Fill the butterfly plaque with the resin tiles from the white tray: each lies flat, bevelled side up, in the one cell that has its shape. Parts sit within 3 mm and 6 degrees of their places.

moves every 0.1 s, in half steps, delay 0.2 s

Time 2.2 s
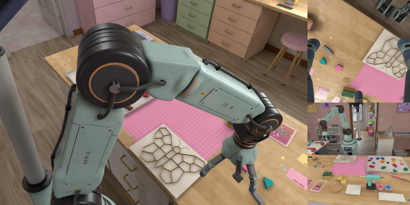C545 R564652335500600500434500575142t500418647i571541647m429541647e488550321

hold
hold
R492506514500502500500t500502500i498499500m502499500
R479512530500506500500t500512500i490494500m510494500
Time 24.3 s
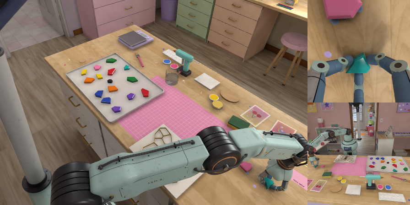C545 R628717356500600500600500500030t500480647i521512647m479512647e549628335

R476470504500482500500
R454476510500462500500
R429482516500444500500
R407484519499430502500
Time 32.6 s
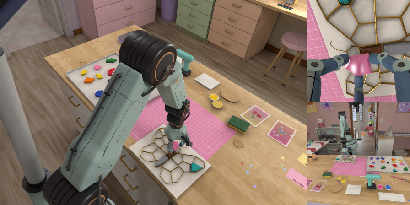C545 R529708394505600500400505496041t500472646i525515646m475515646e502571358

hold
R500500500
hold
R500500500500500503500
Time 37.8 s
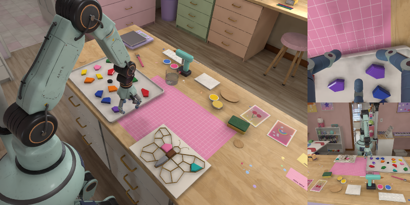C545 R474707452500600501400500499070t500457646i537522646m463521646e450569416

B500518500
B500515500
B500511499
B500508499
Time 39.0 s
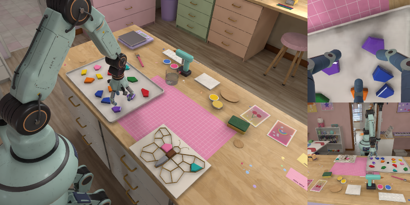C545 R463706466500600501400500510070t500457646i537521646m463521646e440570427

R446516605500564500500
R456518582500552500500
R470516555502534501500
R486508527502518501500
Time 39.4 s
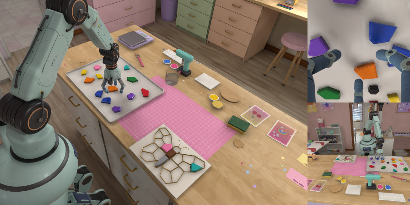C545 R452708488500600499415501553070t500456646i537521646m463521646e434577439

hold
hold
hold
hold
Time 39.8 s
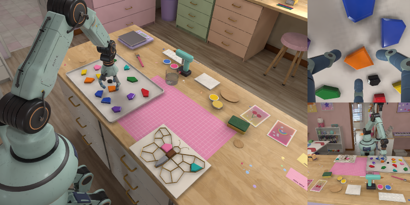C545 R448710496500600499425501566071t500456646i537521646m463521646e432581444

hold
R503500500
hold
hold
hold
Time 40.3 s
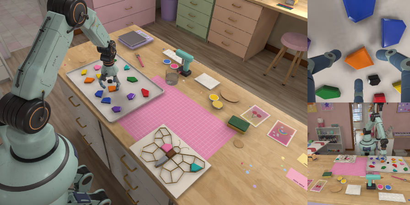C545 R448710496500600500425500566071t500456646i537521646m463521646e432581443

R500508503t500505500i496498500m504498500
R498516506
R498520506i496498500
R499522504t500505500i496498500m504498500
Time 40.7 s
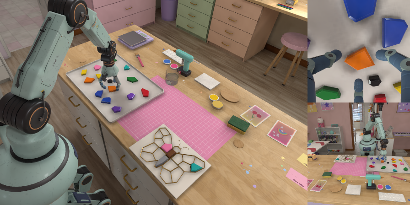C545 R448711496500600500425500566067t500459646i536521646m464521646e432581444

R502520501i496498500m504498500
R500516500t500505500i496498500
R500510500t500504500i496498500m504498500
Rt500504500i496497500m504498500
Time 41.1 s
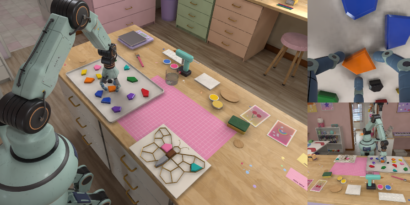C545 R448715497500600500425500566057t500464646i531518646m468518646e433584446

Rt500504500i496497500
Rt500504500i496498500m503498500
Rt500504500i496498500m503498500
Rt500501500i499500500m500499500
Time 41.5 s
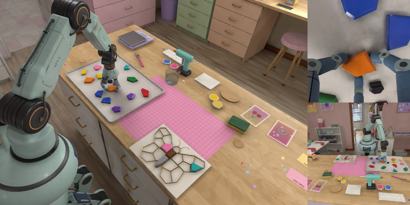C545 R448716497500600500425500566048t500469646i527516646m472516646e433585447

Rt500503499i495497499m504497499
R500498500t500507498i491495497m509495497
R500484500t500509497i489493496m512494496
R501468498m511494496
R506466489500506500500
R514472475500514500500i490495496
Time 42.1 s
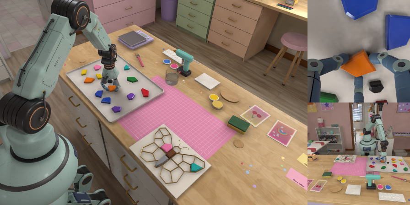C545 R448715497500600500425500566044t500471646i525514646m473516646e433584446

R532480452498530499500
R546486427497546498500m510493496
R558488409494558498500
R567488395493566499500
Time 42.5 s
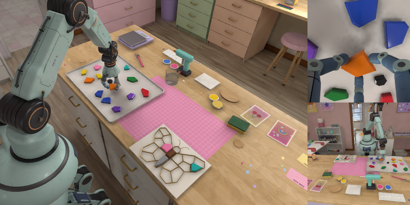C545 R452708491500600500433501575043t500471646i525514646m473516646e434578441

R570490390493570499500
R570492390493570499500
R570492390493570499500
R570494390494570501500
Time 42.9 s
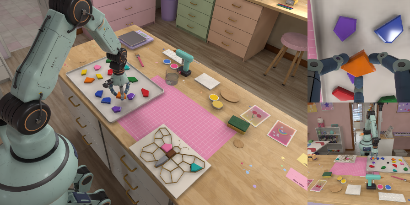C545 R464706472500600496469504595043t500471646i525514646m473516646e441573430

R570494390493570502500
R572496388493570502500
R573498387493570502500
R572500388495570504500
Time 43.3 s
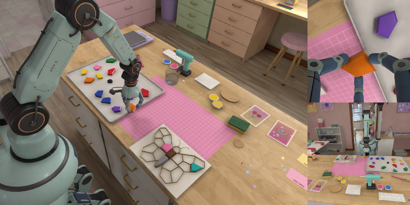C545 R481705445495600493528508596043t500471646i525514646m473516646e449570419

R572500388495570504500
R572500388496568505500
R570502387496570505500
R571506386496570505500i491496497
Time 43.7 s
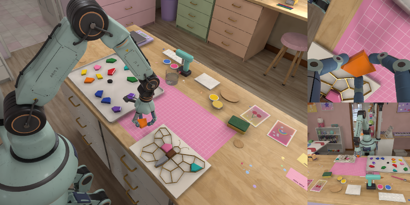C545 R497704421488599494573513567043t500471646i525514646m473516646e459571406

R570506387498568506500
R569506389499568504500
R567508395499566504500
R562510401499562504500
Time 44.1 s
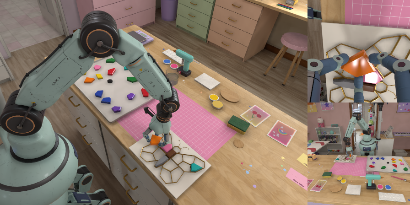C545 R512705396482598501596518521043t500471646i525514646m473516646e470577392

R547510423500548503500
R531508448500532500500
R515504474498516499500
hold
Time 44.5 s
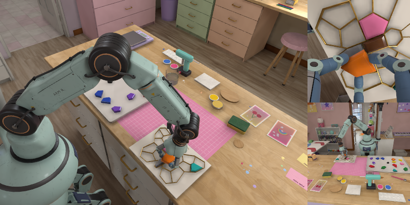C545 R525707376480598510595522477043t500471646i525514646m473516646e478585378

hold
hold
R502504504500502503500
R504510508502506507500
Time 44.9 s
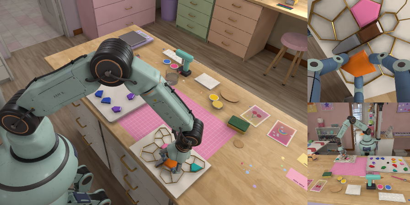C545 R527708373481598511593521470043t500471646i525514646m473516646e478586376

R504516508502506507500
R502518504
R500516503
R500512500500500500500
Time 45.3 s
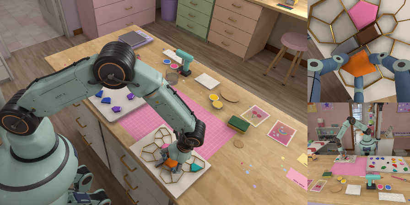C545 R528710374478597512591525467043t500471646i525514646m473516646e480589375

R500508500
hold
hold
hold
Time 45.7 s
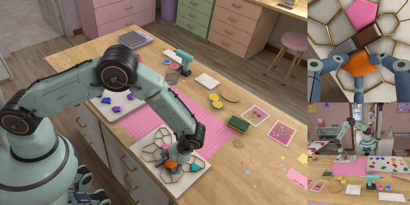C545 R528712374478597512591525467043t500471646i525514646m473516646e482591375

R500500500t500504499i495498499m505497499
R500502500t500499500i499500500m501500500
R500500500t500498500i502501500m498501500
R500496500t500496500i504502500m497502500
R500486500t500496500i504502500m496502500
R499478502t500496500
